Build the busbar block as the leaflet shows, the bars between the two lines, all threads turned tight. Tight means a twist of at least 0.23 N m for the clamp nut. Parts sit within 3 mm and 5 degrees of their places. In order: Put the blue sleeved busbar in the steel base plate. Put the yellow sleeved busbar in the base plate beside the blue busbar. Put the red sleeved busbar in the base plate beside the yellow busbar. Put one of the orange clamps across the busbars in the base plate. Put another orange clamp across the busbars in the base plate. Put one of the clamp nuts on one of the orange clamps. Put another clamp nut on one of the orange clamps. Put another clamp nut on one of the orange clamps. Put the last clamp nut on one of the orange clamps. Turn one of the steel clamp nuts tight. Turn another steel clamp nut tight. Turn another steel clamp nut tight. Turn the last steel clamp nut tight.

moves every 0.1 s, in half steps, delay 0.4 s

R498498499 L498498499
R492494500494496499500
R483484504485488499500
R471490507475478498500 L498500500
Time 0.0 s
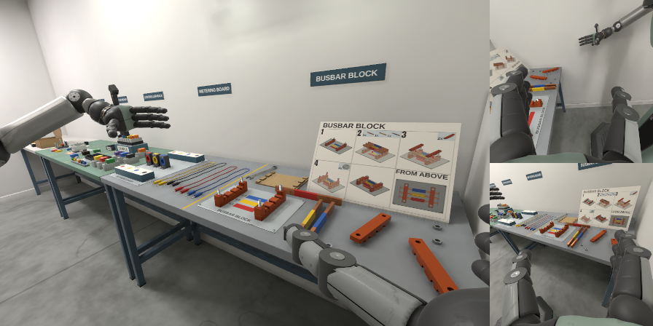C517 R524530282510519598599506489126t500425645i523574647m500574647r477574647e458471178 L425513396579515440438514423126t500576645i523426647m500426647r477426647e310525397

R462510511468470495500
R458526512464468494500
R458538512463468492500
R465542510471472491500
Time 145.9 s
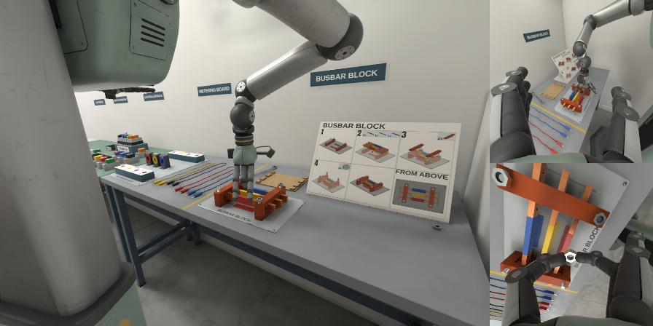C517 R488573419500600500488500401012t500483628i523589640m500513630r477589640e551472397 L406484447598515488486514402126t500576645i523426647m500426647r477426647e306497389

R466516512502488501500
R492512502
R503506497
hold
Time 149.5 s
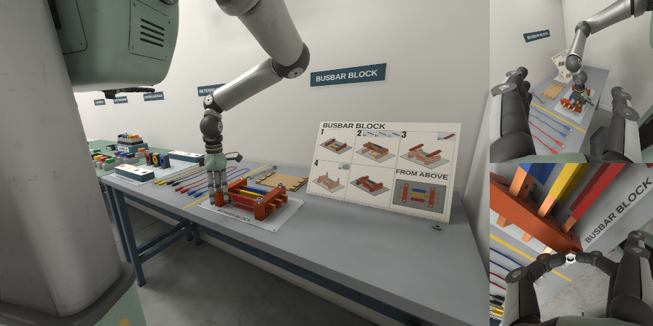C517 R468581429500600500509500400012t500483628i523589640m500513630r477589640e532478410 L406484447598515488486514402126t500576645i523426647m500426647r477426647e307497389

R502500500500588502500e499498502
R502500500500574500500
R502500500500544500500
R502500500500516500500
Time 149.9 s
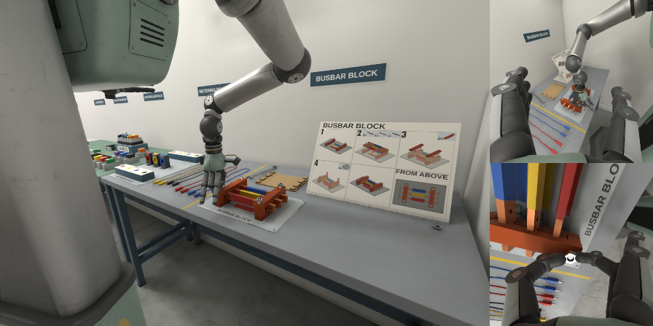C517 R467582429500600500456500410012t500483628i523589640m500513630r477589640e532482408 L406484447598515488486514402126t500576645i523426647m500426647r477426647e307497389

hold
hold
hold
R502498500
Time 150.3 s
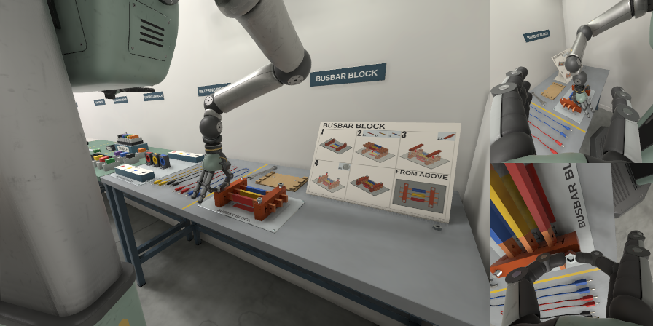C517 R467581429500600500421500438012t500483628i523589640m500513630r477589640e532482408 L406484447598514488486514402126t500576645i523426647m500426647r477426647e307497389

R502496500
R502494500
hold
R502496500
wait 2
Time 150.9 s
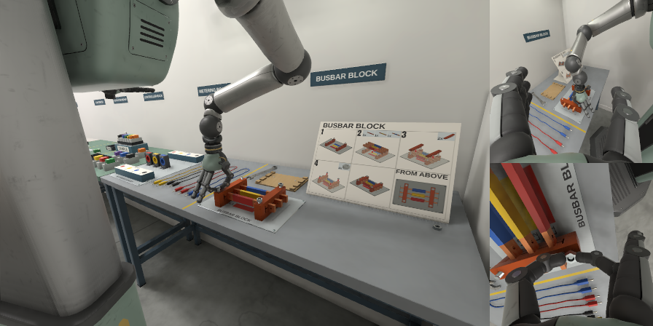C517 R467581429501600500421500439012t500483628i523589640m500513631r477589640e532482408 L406484447598515488486514402126t500576645i523426647m500426647r477426647e307497389

hold
R501498498
Rt500505499m500489493
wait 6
Rt500503498m500492495
Rt500501500m500497499
R502496500t500499500m500501500e499488506
Re500486508
Rt500499500
Rt500498500m500500499
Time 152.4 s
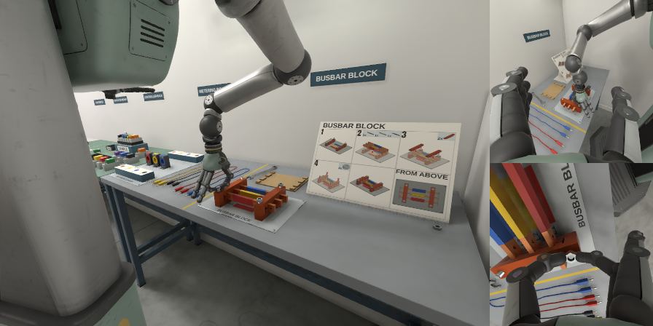C517 R467581429501600500421500438012t500483629i523589640m500513631r477589640e532482408 L406484447598515488486514402126t500576645i523426647m500426647r477426647e307497389

Rt500496500m500503499
Rt500493500i500505496m500508499r500505496
Rt500494500i500506496m500509499r500506496
Rt500496500i500505496m500505500r500511491
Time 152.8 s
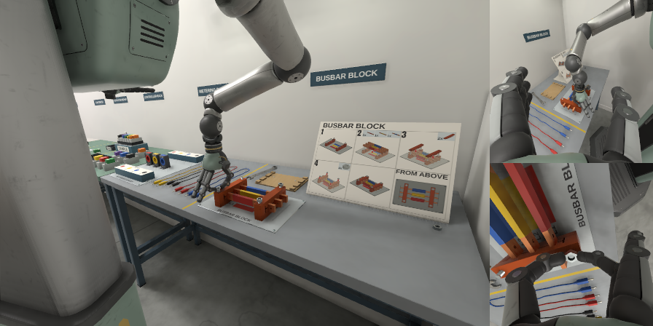C517 R467581429500600500421500438015t500482629i523589640m500515632r477589640e532480409 L406484447598514488486514402126t500576645i523426647m500426647r477426647e307497389

Ri500510492m500501500
hold
Ri500509493r500505496
Ri500505496
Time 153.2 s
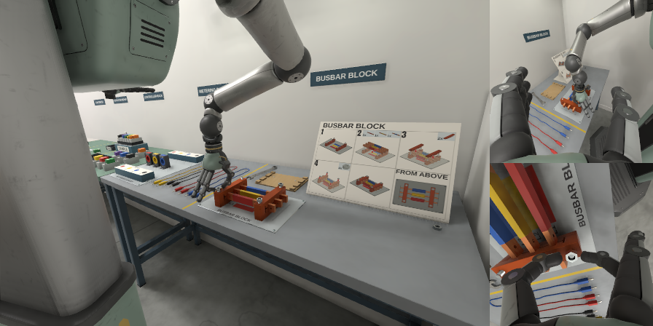C517 R467581429500600500421500438029t500477629i523592638m500523630r477592638e532480409 L406484447598515488486514402126t500576645i523426647m500426647r477426647e307497389

Ri500504496r500503497e498488507
R501494498i500503497r500504497
R509486496i500503497r500506494
R537474485500504500500i500503498r500508493
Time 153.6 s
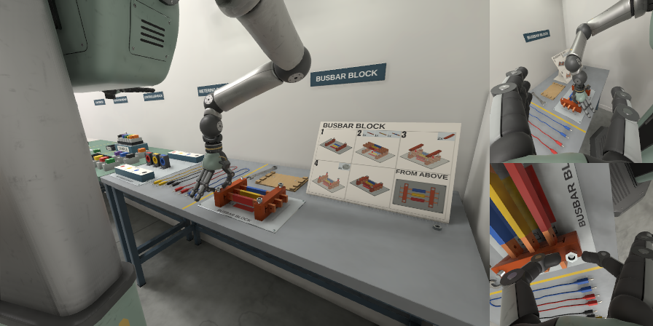C517 R467581429500600500421500438029t500476629i523599632m500522631r477596635e532480409 L406484447598515488486514402126t500576645i523426647m500426647r477426647e307497389

R570466473500510502500r500504496
R600470461500512502500i500504497r500504496
R615480456500514500500i500502498
R623486454500514500500r500504496
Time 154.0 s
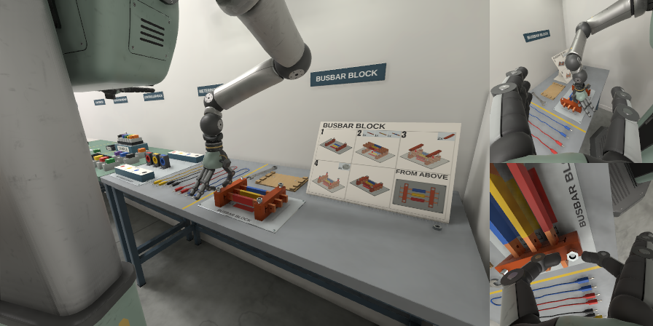C517 R470578428501600500421500439029t500476629i523599632m500522631r477599633e535477408 L405484448598514488486514402126t500576645i523426647m500426647r477426647e307497389

R621490456500514500500r500504496e582466406
R619494457500516500500i500502498e571464402
R617496457500516500500i500503497e561472395
R619498455500514500500e550474391
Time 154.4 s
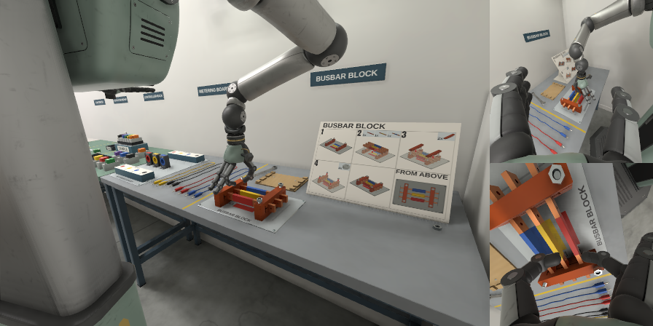C517 R494573420500600500415500448029t500476629i523601631m500522631r477599632e555471391 L406484447598515488486514402126t500576645i523426647m500426647r477426647e307497389

R621500454500514500500
R621500454500514500500r500504496
R619502457500514500500
R617502457500514500500
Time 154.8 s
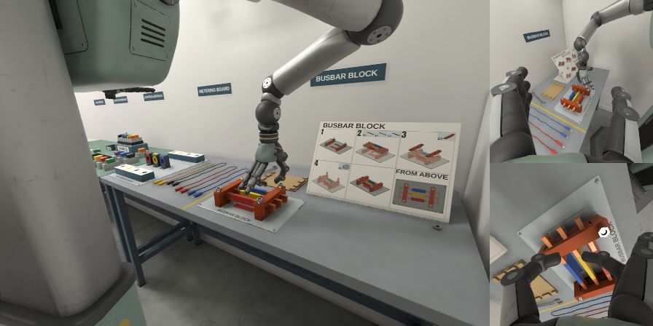C517 R520572411500600500409500458029t500476629i523600631m500522631r477599633e569464368 L406484447598515488486514402126t500576645i523426647m500426647r477426647e307497389

R615504456500514500500
R619506455500516500500r500504496
R617506457500516500500
R617508457500514498500
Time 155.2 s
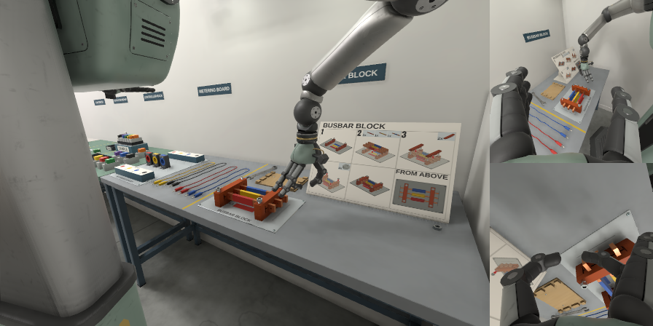C517 R549573400499600500405499469029t500476629i523600631m500522631r477598633e574458347 L406484447598515488486514402126t500576645i523426647m500426647r477426647e307497389

R617510455501514498500
R617514455502516500500r500504496
R615516456500514500500
R615518458500514500500
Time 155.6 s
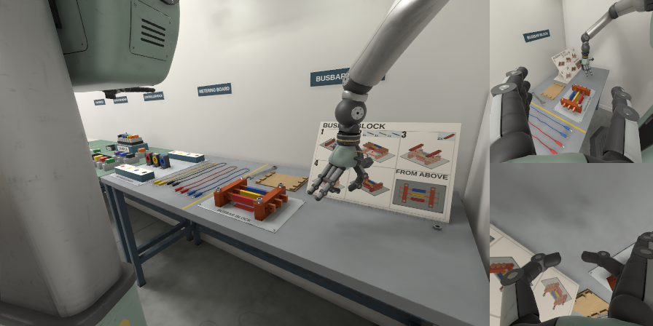C517 R576575391500600500402499480029t500476629i523600631m500522631r477598633e575454336 L406484447598515488486514402126t500576645i523426647m500426647r477426647e307497389

R613522458500514500500
R611530459500514498500r500504496e500524541
R604538462501514498500
R582542472501510498500
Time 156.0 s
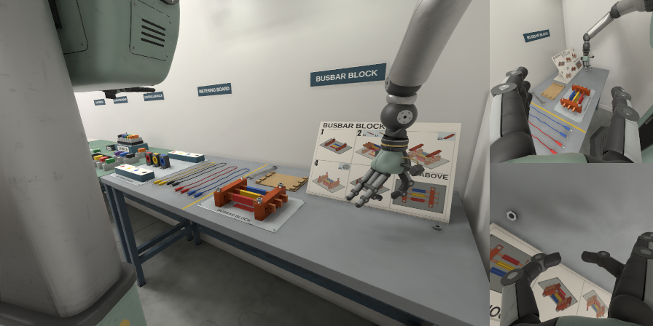C517 R598578383499600500401499490029t500476629i523600631m500522631r477598633e574455334 L406484447598515488486514402126t500576645i523426647m500426647r477426647e307497389

R550546478500506498500
R524534488500504498500r500504496
R507518494
hold
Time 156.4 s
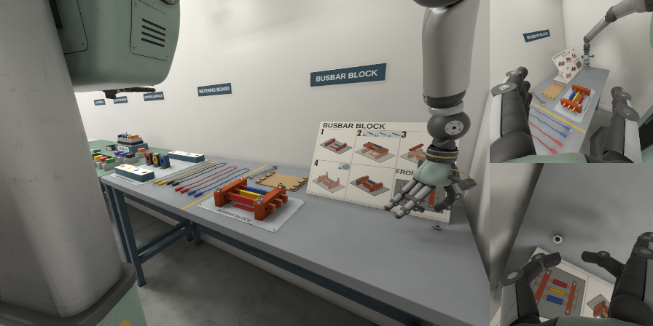C517 R620587375499600500400499499029t500476629i523600631m500522631r477598633e574463344 L406484447598515488486514402126t500576645i523426647m500426647r477426647e307497389

hold
R498498499r500504496
hold
hold
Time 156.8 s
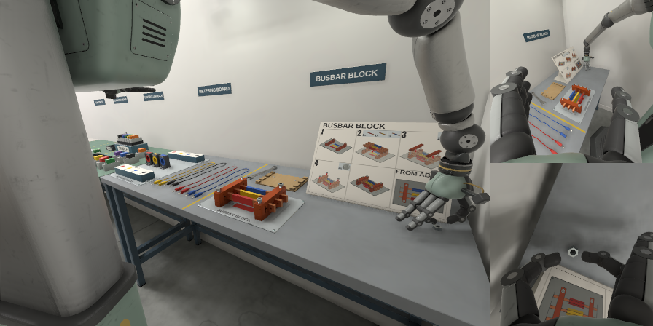C517 R623592374499600500400499501029t500476629i523600631m500522631r477597634e572468349 L406484447598515488486514402126t500576645i523426647m500426647r477426647e307497389

hold
Rr500504497
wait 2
Rr500504496
R496496501r500504497
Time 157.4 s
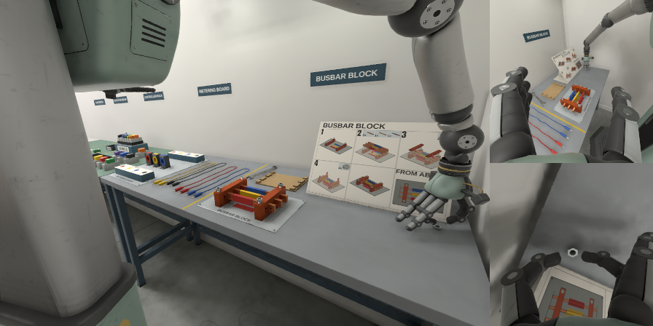C517 R623592374499600500400499501029t500476629i523600631m500522631r477597634e572468349 L406484447598515488486514402126t500576645i523426647m500426647r477426647e307497389

hold
hold
hold
R496500501500504500500
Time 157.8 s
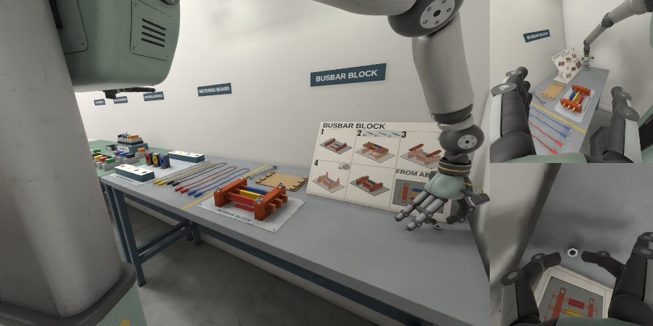C517 R623592374499600500400499501029t500476629i523600631m500522631r477600632e572468349 L406484447598515488486514402126t500576645i523426647m500426647r477426647e307497389

R497504503500508500500
R497508503500510500500
R497508503500512500500
R497506503500512498500
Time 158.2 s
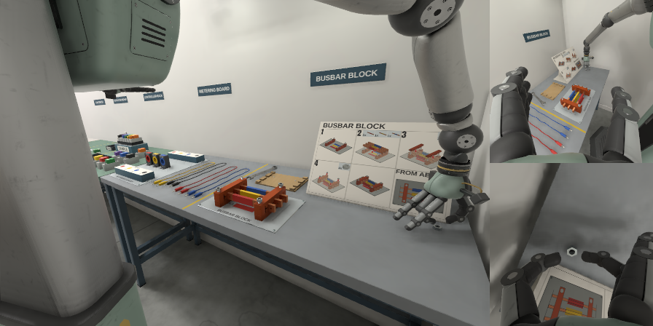C517 R623592374499600500400499502029t500476629i523600631m500522631r477603629e572468349 L406484447598515488486514402126t500576645i523426647m500426647r477426647e307497389

R495508505500510498500
R497508503500506500500
R498508500
R500508498
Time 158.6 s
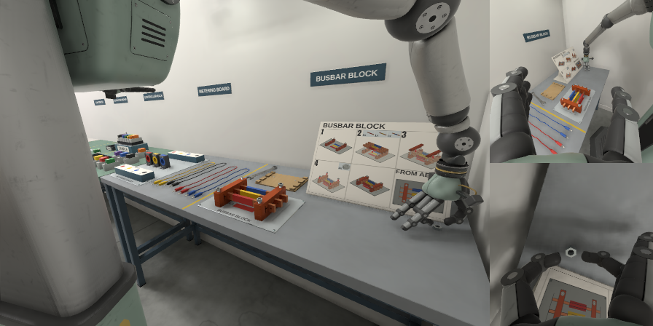C517 R623594375500600500401500510029t500476629i523600631m500522631r477603629e571470350 L406484447598515488486514402126t500576645i523426647m500426647r477426647e307497389

R498510499
R498508499
R498508499i500502498
R498498499
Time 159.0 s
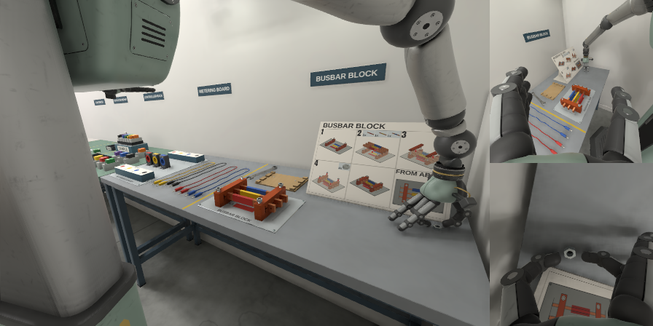C517 R622596376500600500401500513029t500476629i523600631m500522631r477603629e570473352 L406484447598515488486514402126t500576645i523426647m500426647r477426647e307497389

R498496499i500502498
hold
Ri500506495
hold
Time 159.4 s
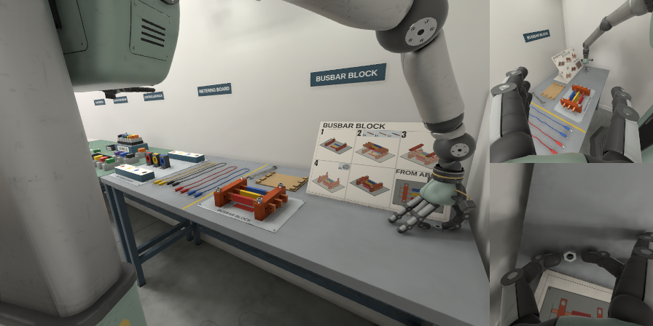C517 R622597376500600500401500513028t500476629i523600631m500522630r477603629e570474353 L406484447598515488486514402126t500576645i523426647m500426647r477426647e307497389

Ri500503497
R499498496t500501500i500499500
R499496494i500499501
R501496494i500499501
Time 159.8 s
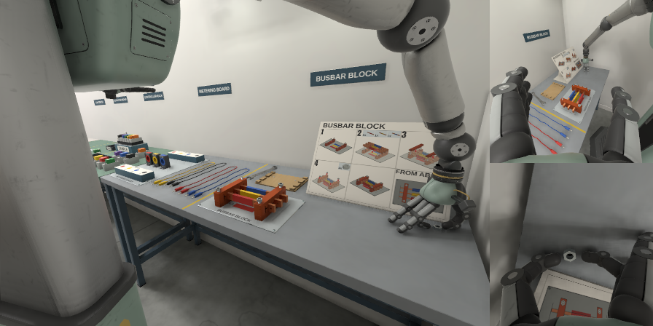C517 R622597376500600500401500513028t500476629i523602630m500522630r477603629e570473352 L406484447598515488486514402126t500576645i523426647m500426647r477426647e307497389

R499498496
hold
hold
hold
